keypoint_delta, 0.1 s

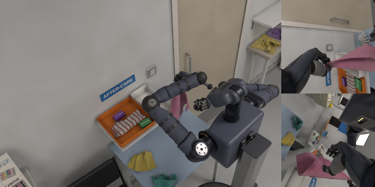R 198 1318 1140, -96 25 9, -10 0 -100, 39, tips 15 20 124, 21 74 125, 4 74 125, -13 74 122, -27 76 110. L 91 1135 1153, -67 74 6, -10 0 -100, 0, tips 15 -43 123, 21 -57 125, 4 -57 125, -12 -52 121, -28 -55 109. Base. Camera 1763, -9 71 70, 99 13 0

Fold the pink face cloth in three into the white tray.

R500500500500500504500500495t500500500i500500500m500500500r500500500l500500500 L500500500500500495501500504t501494498i499505498m500501500r500500500l500500500 B500500500
